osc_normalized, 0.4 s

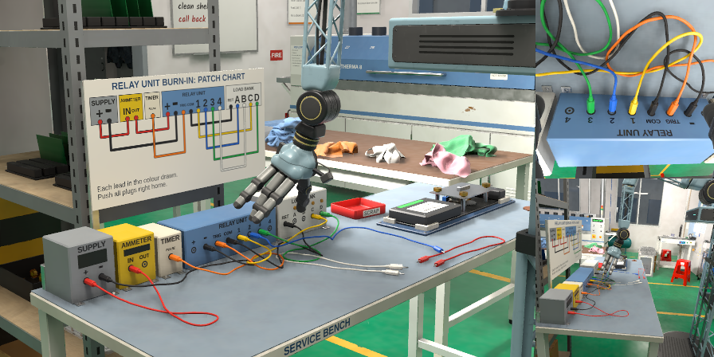R 697 46 133, 34 16 -93, -21 97 9, 152, tips 0 -91 176, 30 119 162, 0 90 178, -30 124 157. Base. Camera -629 1091 571, 78 -59 -21, -61 -79 -1

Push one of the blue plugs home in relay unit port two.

[0.297, 0.033, -0.059, 0.000, 0.000, 0.000, -0.72, 0.000, 0.089, 0.000, 0.000, 0.011, -0.010, 0.000, -0.090, -0.001, 0.000, 0.000, 0.000, 0.000, 0.000, 0.000]
